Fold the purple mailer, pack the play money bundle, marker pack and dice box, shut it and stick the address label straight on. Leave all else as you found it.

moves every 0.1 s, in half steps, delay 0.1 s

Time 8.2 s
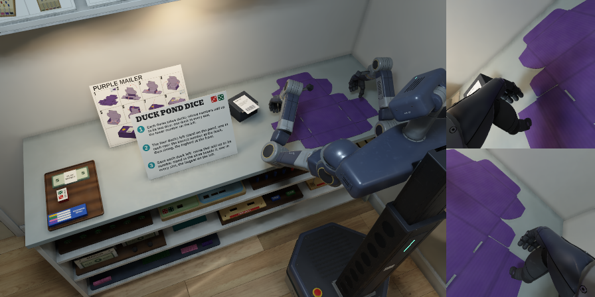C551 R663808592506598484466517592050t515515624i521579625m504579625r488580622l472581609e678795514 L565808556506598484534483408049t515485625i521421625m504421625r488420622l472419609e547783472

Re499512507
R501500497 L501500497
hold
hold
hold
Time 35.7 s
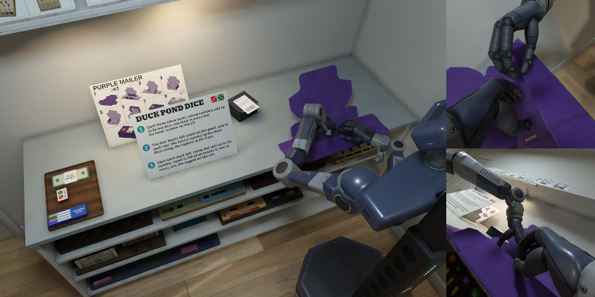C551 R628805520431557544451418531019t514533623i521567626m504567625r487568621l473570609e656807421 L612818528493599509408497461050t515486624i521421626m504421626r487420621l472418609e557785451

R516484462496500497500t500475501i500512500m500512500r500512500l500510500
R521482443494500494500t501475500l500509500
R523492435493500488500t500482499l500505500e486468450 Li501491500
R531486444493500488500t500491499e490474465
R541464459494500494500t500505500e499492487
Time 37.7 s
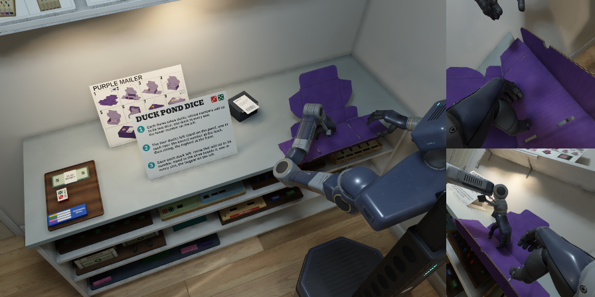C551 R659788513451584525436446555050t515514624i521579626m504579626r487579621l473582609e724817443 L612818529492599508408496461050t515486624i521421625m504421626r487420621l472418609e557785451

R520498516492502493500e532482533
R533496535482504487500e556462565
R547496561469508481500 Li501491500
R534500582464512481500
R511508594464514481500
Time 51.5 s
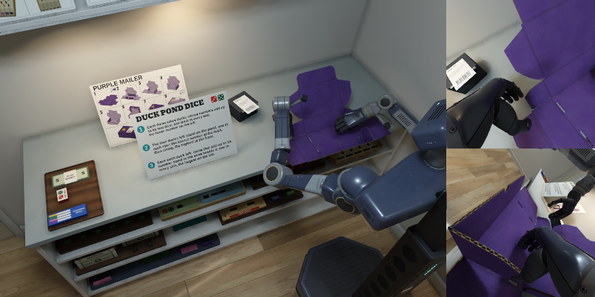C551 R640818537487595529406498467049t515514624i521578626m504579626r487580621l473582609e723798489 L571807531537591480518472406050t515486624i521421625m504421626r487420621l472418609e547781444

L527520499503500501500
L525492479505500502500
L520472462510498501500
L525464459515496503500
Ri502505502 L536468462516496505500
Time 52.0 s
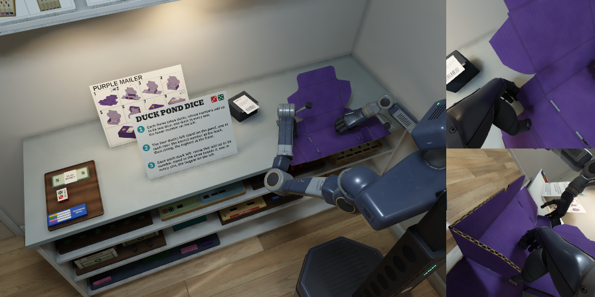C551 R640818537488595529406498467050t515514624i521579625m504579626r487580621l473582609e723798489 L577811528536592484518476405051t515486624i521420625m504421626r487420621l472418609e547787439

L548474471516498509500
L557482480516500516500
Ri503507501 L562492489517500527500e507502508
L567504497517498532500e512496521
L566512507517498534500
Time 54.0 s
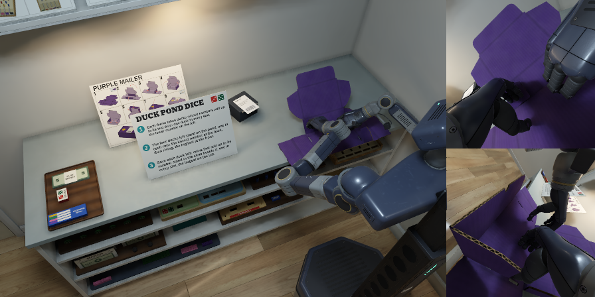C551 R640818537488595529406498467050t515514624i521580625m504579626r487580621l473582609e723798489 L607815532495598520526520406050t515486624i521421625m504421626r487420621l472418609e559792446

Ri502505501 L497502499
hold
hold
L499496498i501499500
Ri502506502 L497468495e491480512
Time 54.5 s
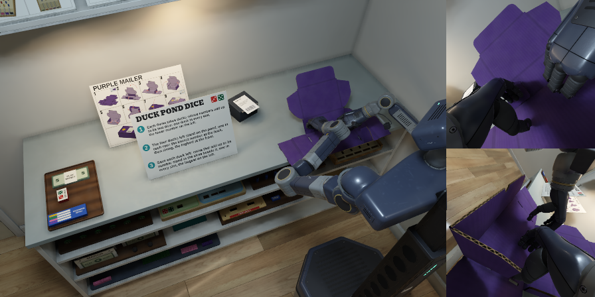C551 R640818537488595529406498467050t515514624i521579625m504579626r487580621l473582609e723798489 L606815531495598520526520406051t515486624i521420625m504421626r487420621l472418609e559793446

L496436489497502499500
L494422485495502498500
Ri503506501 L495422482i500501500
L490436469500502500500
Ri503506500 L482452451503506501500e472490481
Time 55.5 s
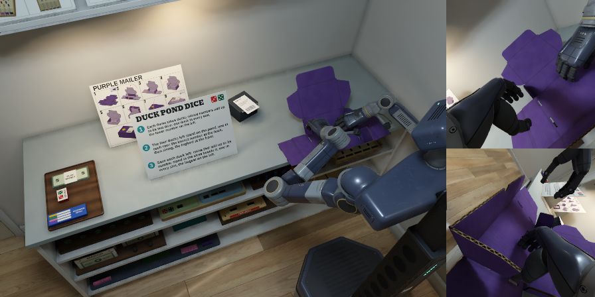C551 R640818537487595529406498467050t515514624i521579625m504579626r487580621l473582609e723798489 L598792508496596527517528405051t515486624i521421625m504421626r487420621l472418609e546791433

Ri502506501 L471514413513510502500e496542356
L483534443508506502500e514536371
Ri502507501 L494556472503504501500e526528397
L502570492500502500500e526520422
L508570502e521512447
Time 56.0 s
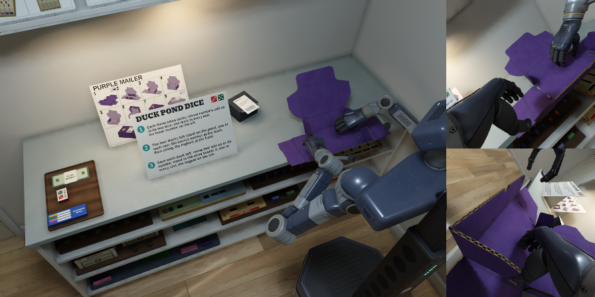C551 R640818537488595529406498467049t515514624i521579625m504579626r487580621l473582609e723798489 L592799489496593537509538408051t515486624i521421625m504421626r487420621l472418609e547801398

L517548511
Ri503507500 L521520521
L507494533
L489476542502500499500
Ri503506501 L490468549
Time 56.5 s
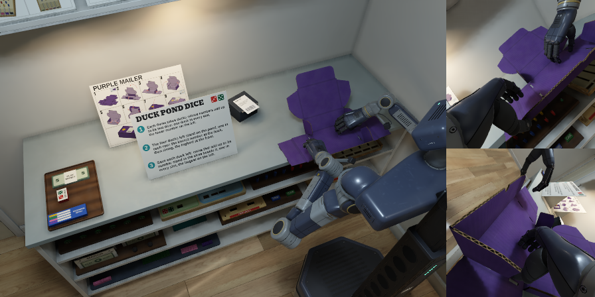C551 R640818537488595529406498467050t515514624i521580625m504579626r487580621l473582609e723798489 L594808495497593537509537408051t515486624i521421625m504421626r487420621l472418609e552805397

L501470552503500501500
L517474552505500502500
L529480548t501497501e501490572
L539492542504500500500e507490567
L545502539504500500500
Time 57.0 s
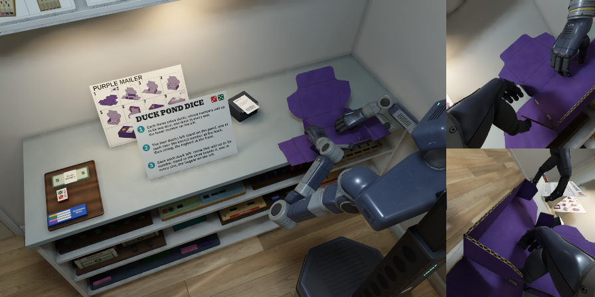C551 R640818537488595529406498467050t515514624i521579625m504579626r487580621l473582609e723798489 L598801508496592540508540409051t514487625i521421625m504421626r487420621l472418609e551804415

Ri502507502 L550514532t502498500
L551522522
L551530513490500499500
L548536508474500498500
L541538500461500496500e520476569
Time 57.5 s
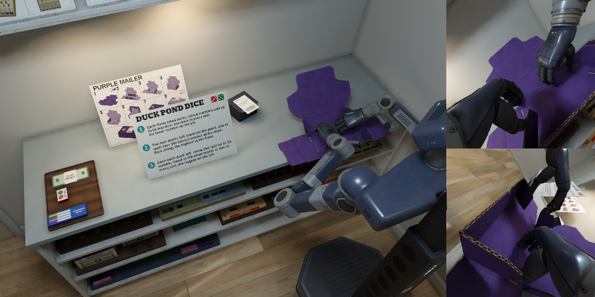C551 R640818537488595529406498467050t515514624i521579626m504579626r487580621l473582609e723798489 L611806515497593535509536407049t515484625i521421625m504421626r487420621l472418609e558804428

L536536491459500495500e519474563
L521522493473500497500e514484538
Ri503507500 L507506496490500499500t501501500e507494512
hold
L497500499500500500500t501502499
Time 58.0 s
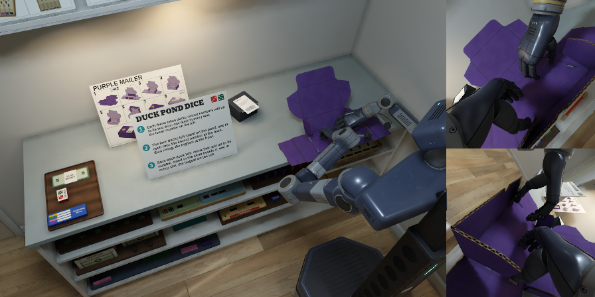C551 R640818537487595529406497467050t515514624i521579626m504579626r487580621l473582609e723798489 L618813513499599512509512401048t515484625i521421625m504421626r487420621l472418609e562799441

hold
Lt500503500
hold
hold
L496470500507500501500t500502500
L490438503513500502500
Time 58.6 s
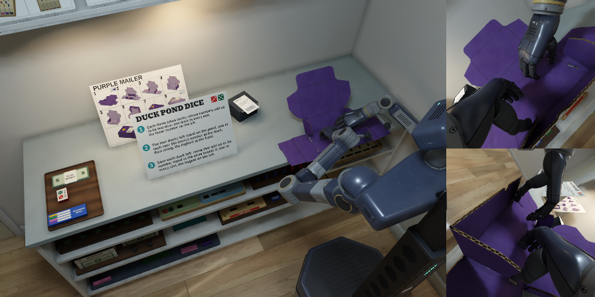C551 R640818537488595529406498467050t515514624i521580625m504579626r487580621l473582609e723798489 L618812513499599513509513401050t516486624i521421625m504421626r487420621l472418609e562799441

L489426504514500501500
L486430503516500500500
Ri502506501 L481436499516502500500t500499500e481480506
L470446491514504501500
L448468472514508501500
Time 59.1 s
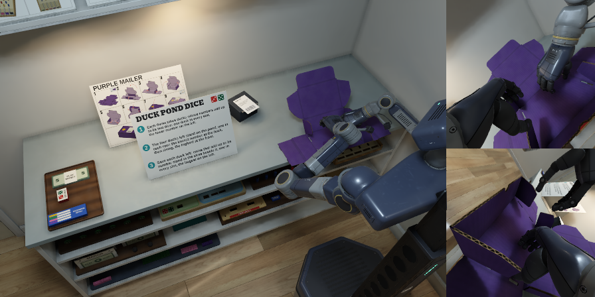C551 R640818537487595529406498467050t515514624i521580625m504579626r487580621l473582609e723798489 L614793514498596527508527404051t516487624i521421625m504421626r487420621l472418609e559794444

L428488453516514500500
L420498441515516499500e464544360
L419502440513518499500e484544347
L420504441513518499500e536562346
L424506444515516499500e590574364
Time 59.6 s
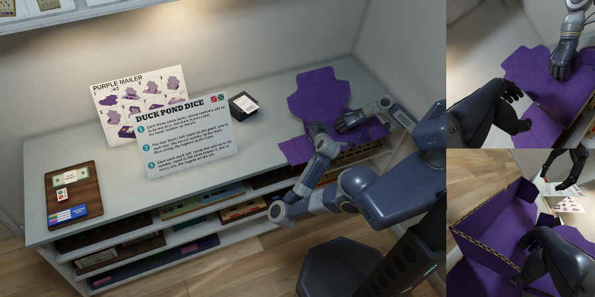C551 R640818537488595529406498467050t515514624i521579625m504579626r487580621l473582609e723798489 L594791501503592540495540409051t516486624i521421625m504421626r487420621l472418609e551803415

L443514458515510499500e617568406
L462524473513506499500e630556447
L472530479511506499500e646544479
L473530480509506500500e669532517
L477528483510506501500e680514558
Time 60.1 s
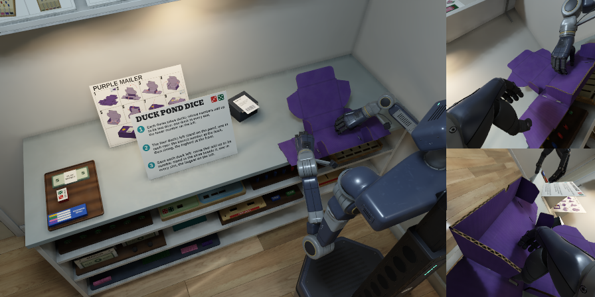C551 R640818537488595529406498467050t515514624i521579625m504579626r487580621l473582609e723798489 L582795492509585552488553416051t516486624i521421625m504421626r487420621l472418609e583820393

L484528488512504500500e663494581
Ri503506501 L490528490509504500500e617482568
Ri503506501 L490530490508504498500
L489530488508504498500
L489530488508504498500
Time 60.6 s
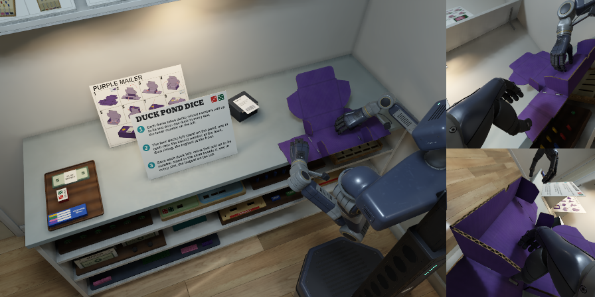C551 R640818537488595529406498467050t515514624i521580625m504579626r487580621l473582609e723798489 L578802489512579560486561422051t516486624i521421625m504421626r487420621l472418609e621818409

L491524491506504499500e514494501
L495512496504502500500e504500495
L497504499e501502497
hold
hold
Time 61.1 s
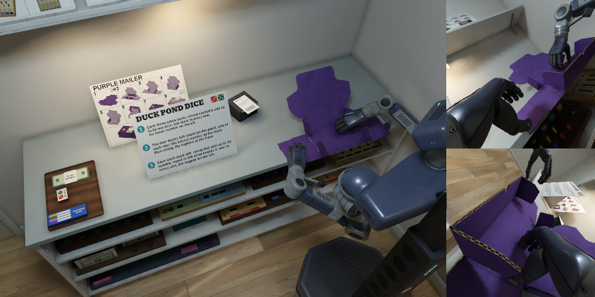C551 R640818537488595529406498467050t515514624i521579625m504579626r487580621l473582609e723798489 L577806488513576563484565425051t516486624i521421625m504421626r487420621l472418609e625817410

L498526501e509498491
L498550501e520492491
L499556503
L498552505
L494534517
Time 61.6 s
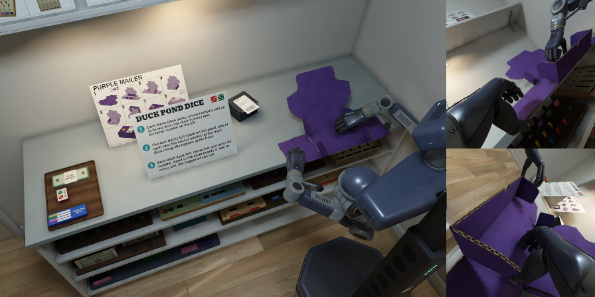C551 R640818537488595529406498467050t515514624i521579625m504579626r487580621l473582609e723798489 L577815488513576563484565425051t516486624i521421625m504421626r487420621l472418609e629815409

L489514526e472514483
L487498530e453520473
L489484529498502501500
L495458521496510502500
L506434511494520501500t499499500
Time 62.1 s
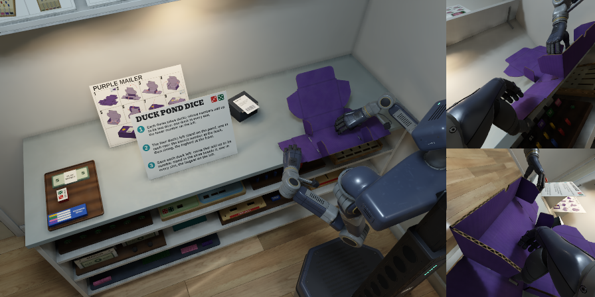C551 R640818537488595529406498467050t515514624i521579625m504579626r487580621l473582609e723798489 L574818494514577562484564425051t516486624i521421625m504420626r487420621l472418609e620819404

L518424508494524501500
L528428510494524501500
L537432514495524503500
L543438515495526503500
L548446517498530501500
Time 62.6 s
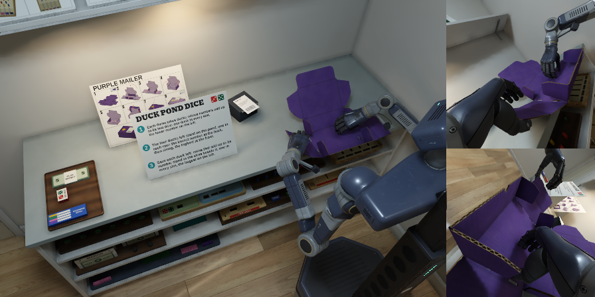C551 R640818537488595529406498467050t515514624i521579625m504579626r487580621l473582609e723798489 L582797498525582552464558427051t515487624i521421625m504420626r487420621l472418609e579819395

L550454516500532500500t500498501
L553462517500534500500
L555470518501534497500t501497500
L558476518501530497500e461468549
L563482520502524499500e470472549
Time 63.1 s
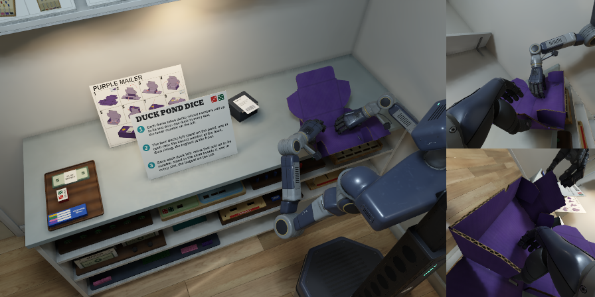C551 R640818537488595529406498467050t515514624i521579625m504579626r487580621l473582609e723798489 L597787502540582541443557441050t514486625i521421625m504420626r487420621l472418609e556808406

L570490523502516499500
L568496524
L543498515500502500500
L516500505t502499500
Ri502507500
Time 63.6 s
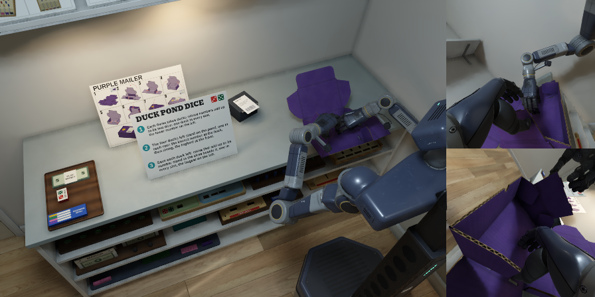C551 R640818537487595529406498467050t515514624i521579625m504579626r487580621l473582609e723798489 L612784507544582537437557447050t514485625i521421625m504420626r487420621l472418609e552804418

hold
L494500497500498500500t502503500i500496500m500496500r500496500l501496500
L464502488500496500500t501507500i500493500m500493500r500493500l501493500
L432508476500494500500t501508500
Ri502506502 L424514473500486500500t500507500l500498500
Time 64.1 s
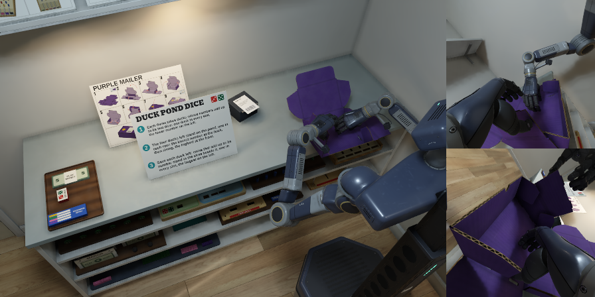C551 R640818537488595529406498467050t515515624i521580625m504579626r487580621l473582609e723798489 L607785505543582538439557446060t516490625i521415625m504415626r487415621l473412609e552804416

L431516474500478500500e519520444
L437514473498478501500
L441510467496484502500t500499500
L444498456496496505500t500498500
L454488450492504507500
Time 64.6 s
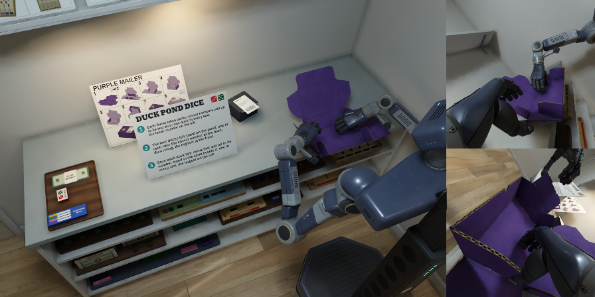C551 R640818537488595529406498467050t515514624i521579626m504579626r487580621l473582609e723798489 L590788498536582544448557437066t516495625i521414625m504414626r487413621l472411609e557810402

Ri503507500 L494488460488494507500
L539494476484478509500t499499500e494496489
L576500493482464510500
L592502502483456511500
L595502511484454509500
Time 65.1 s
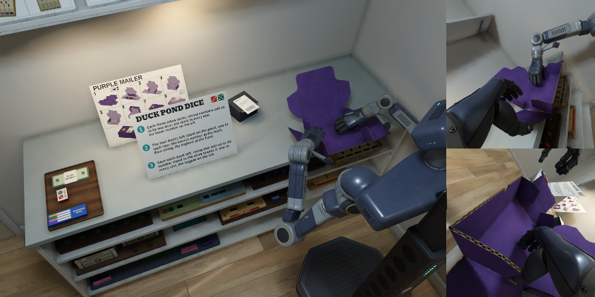C551 R640818537488595529406498467050t515514624i521579625m504579626r487580621l473582609e723798489 L592787489525589538454545423064t515493624i521414625m504414626r487413621l472411609e556808399

L590504519485452506500e474464624
L584510532487450505500e475436658
L578514546488450502500e496414680
L577514553489448501500e539418679
L575512550491450500500e585440650
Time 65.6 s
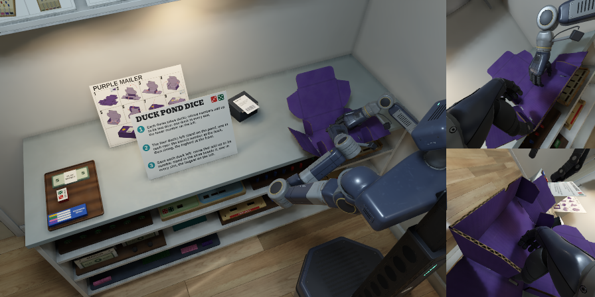C551 R640818537488595529406498467050t515514624i521579625m504579626r487580621l473582609e723798489 L617790497502596529496529405064t515493624i521414625m504414626r487413621l472411609e551795434

L550506529495468498500
L519502510
Ri502505502
L496500497500500500500
L499502498
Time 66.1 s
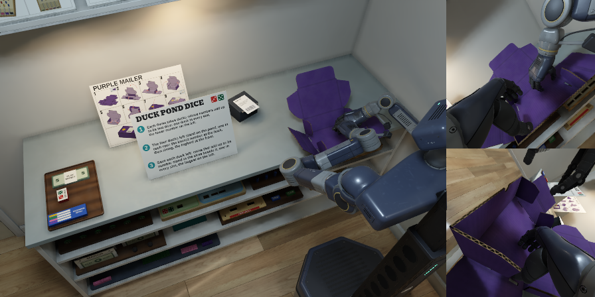C551 R640818537488595529406498467050t515514624i521579626m504579626r487580621l473582609e723798489 L625791502497597526515526405064t515493624i521414625m504414626r487413621l472411609e563787454

hold
hold
hold
Ri502506500 L498534501
L498568501
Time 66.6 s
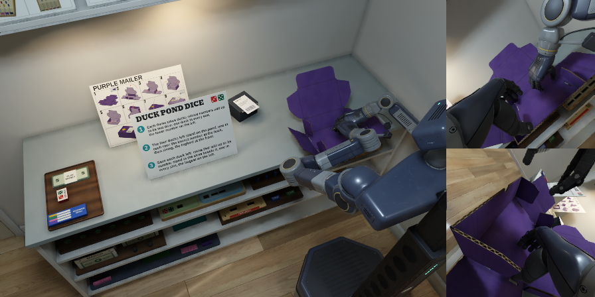C551 R640818537487595529406497467050t515514624i521579626m504579626r487580621l473582609e723798489 L626792502496597526515526405064t515493624i521414625m504414626r487413621l472411609e563787455

L499578503e484534459
L498570505497500499500
Ri503506500 L494548517490500499500
L489526526485500497500
L488516532483500498500
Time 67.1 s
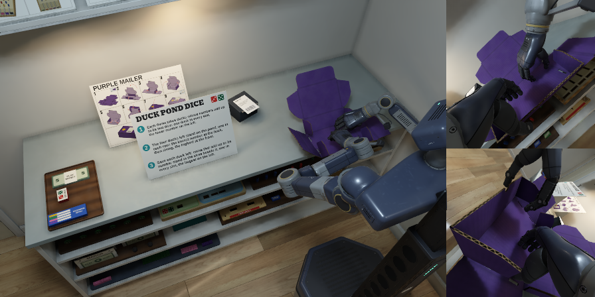C551 R640818537488595529406498467050t515514624i521580625m504579626r487580621l473582609e723798489 L625809505497598521515521403064t515493624i521414625m504414626r487413621l472411609e561795446

L490514531480500497500
L489516526472500495500
Ri502505502 L492520523467500493500
L494522515472500495500e508486518
R499514498 L497522506480500497500e504490511
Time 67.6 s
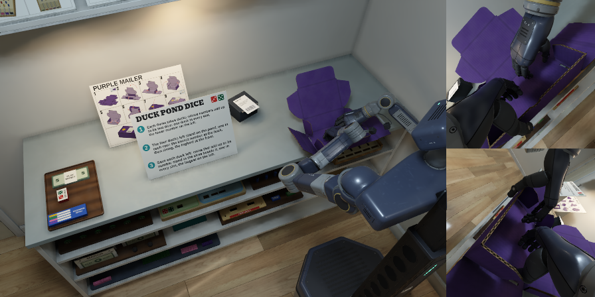C551 R640818537488595529406498467050t515514624i521579625m504579626r487580621l473582609e723798489 L623814511501600496515496401065t515493624i521414625m504414626r487413621l472411609e563792450

R499492498 L498520501487500498500t500499500
R497464499 L499518498
R496430497i501501500 L501512497t501498500
R501414497i499496499
R506418499496504500500i498495499e501454536 L500510496
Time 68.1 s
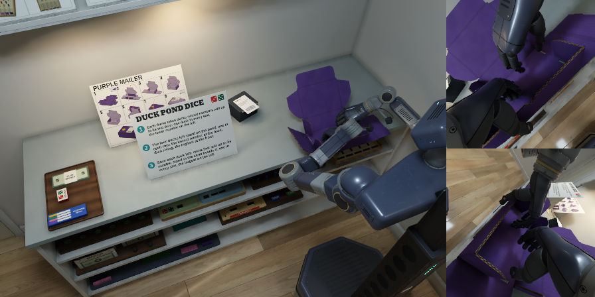C551 R640810537490595529406500467052t515514624i523584627m504579626r487580621l473582609e723794493 L622817512502599489515489402063t515493624i521415625m504415625r487413621l472411609e563791451

R512428500487510501500 Lt500499500
R524448503475520500500 Li499499500
R536466503466528500500 Lm500498500
R543476504460534502500 L500510496496500500500
R546480504455536502500 Lm500498501
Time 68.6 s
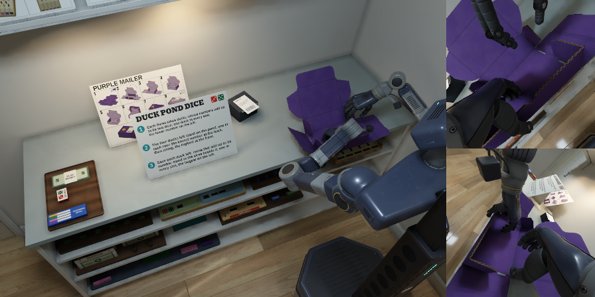C551 R646793537493599510401494484050t515514624i521579626m504579626r487580621l473582609e724785499 L623817512502599490515489402063t515492624i521414625m504414625r487413621l472411609e563791451

R548482504455538502500 Li500499501
R548484504455538502500
R548486504455536502500e521494493 Lt499500500
R548486504455536502500e523492492
R549486503455536502500 Li500498500
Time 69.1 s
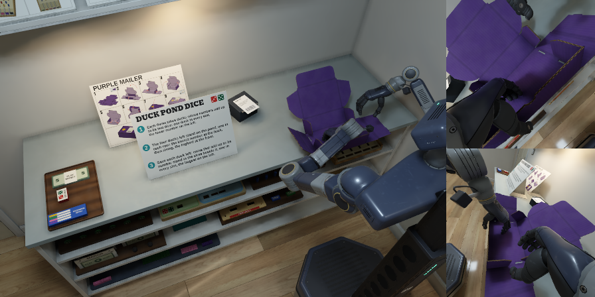C551 R659788537487595471403493522050t515514624i521579626m504579626r487580621l473582609e729784497 L623817512502599490515489402063t515492624i521414626m504414625r487413621l472411609e563791451

R547486502457534501500 Lm500498500
R527492499473520501500 Lt500501500
R506496499
hold
R497500499502500499500 Lm501498501
